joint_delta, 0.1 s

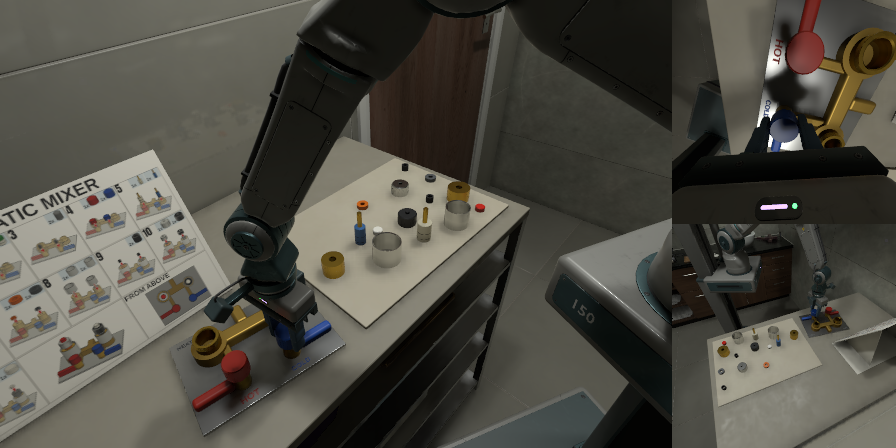R joints 24 52 -5 98 8 30 -68, 534 -251 55, 1 0 -100, 55 -83 1, 38. Torso joints 606. Base. Camera 542 142 571, -21 -76 -62, -94 32 -8

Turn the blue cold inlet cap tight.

R460502442506596506706495 B500500500
